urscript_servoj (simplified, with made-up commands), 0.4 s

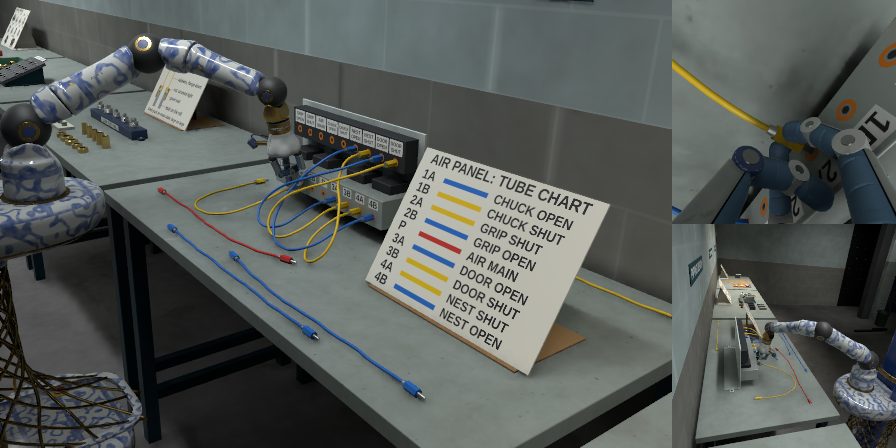R joints 6 57 -46 67 49 63 -54, 623 -289 72, 21 -1 -98, 98 0 21, 17, tips 0 28 101, 11 1 144, -11 1 143. Torso joints 523. Base. Camera -287 -1720 609, 56 75 -36, 81 -59 2
servoj([0.1132, 0.9923, -0.7945, 1.1655, 0.8608, 1.1065, -0.9478])
rq_move(225)
set_thumb([0.000, 0.028, 0.101])
set_index([0.011, 0.001, 0.144])
set_middle([-0.011, 0.001, 0.143])
set_torso([0.523])
set_base([0.000, 0.000, 0.0000])

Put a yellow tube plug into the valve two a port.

servoj([0.1180, 0.9906, -0.7964, 1.1467, 0.8545, 1.1218, -0.9377])
rq_move(226)
set_index([-0.010, -0.002, 0.131])
set_middle([0.010, -0.001, 0.131])
set_base([0.000, 0.000, 0.0001])
